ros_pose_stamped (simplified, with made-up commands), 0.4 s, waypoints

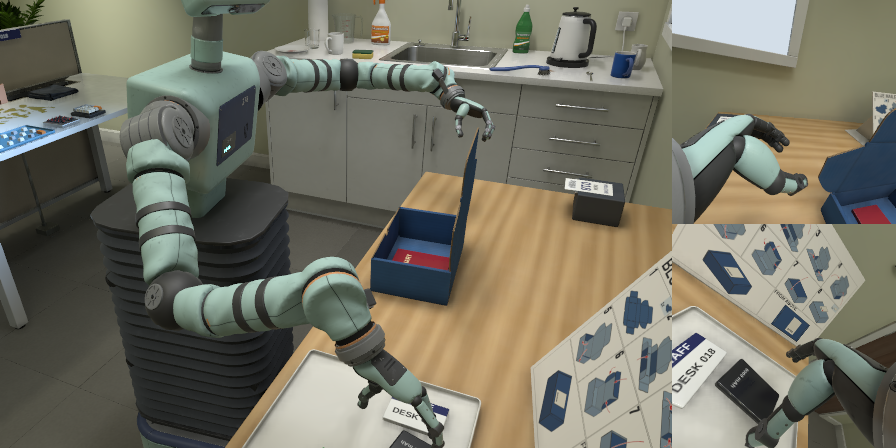R 565 -533 90, 1 -1 -100, 93 -37 2, 81, tips 13 -17 99, 17 95 102, 3 97 101. L 613 249 233, 6 -81 -58, -100 -7 1, 43, tips 13 -12 104, 17 -67 105, 3 -68 105. Base. Camera 615 -1030 658, -23 85 -48, 97 26 -1
right_pose: {position: {x: 0.5648, y: -0.5326, z: 0.0903}, orientation: {x: 0.828, y: 0.560, z: 0.004, w: 0.007}}
right_gripper: {position: 0.0806}
right_thumb: {thumb_x: 0.0126, thumb_y: -0.0173, thumb_z: 0.0994}
right_index: {index_x: 0.0173, index_y: 0.0946, index_z: 0.1018}
right_middle: {middle_x: 0.0031, middle_y: 0.0969, middle_z: 0.1012}
left_pose: {position: {x: 0.6126, y: 0.2494, z: 0.2326}, orientation: {x: 0.651, y: -0.604, z: 0.335, w: 0.315}}
left_gripper: {position: 0.0433}
left_thumb: {thumb_x: 0.0129, thumb_y: -0.0116, thumb_z: 0.1043}
left_index: {index_x: 0.0172, index_y: -0.0673, index_z: 0.1053}
left_middle: {middle_x: 0.0033, middle_y: -0.0677, middle_z: 0.1052}
base: {forward: 0.0000, left: 0.0000, turn_left: 0.000}

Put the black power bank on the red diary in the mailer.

right_pose: {position: {x: 0.5751, y: -0.5404, z: 0.0506}, orientation: {x: 0.835, y: 0.550, z: 0.004, w: 0.005}}
right_gripper: {position: 0.0765}
right_thumb: {thumb_x: 0.0124, thumb_y: -0.0053, thumb_z: 0.1041}
right_index: {index_x: 0.0181, index_y: 0.0828, index_z: 0.1046}
right_middle: {middle_x: 0.0031, middle_y: 0.0828, middle_z: 0.1051}
left_pose: {position: {x: 0.6130, y: 0.2493, z: 0.2323}, orientation: {x: 0.651, y: -0.604, z: 0.334, w: 0.315}}
left_gripper: {position: 0.0434}
left_thumb: {thumb_x: 0.0130, thumb_y: -0.0115, thumb_z: 0.1043}
left_index: {index_x: 0.0172, index_y: -0.0675, index_z: 0.1053}
left_middle: {middle_x: 0.0032, middle_y: -0.0671, middle_z: 0.1050}
base: {forward: 0.0002, left: 0.0000, turn_left: 0.000}
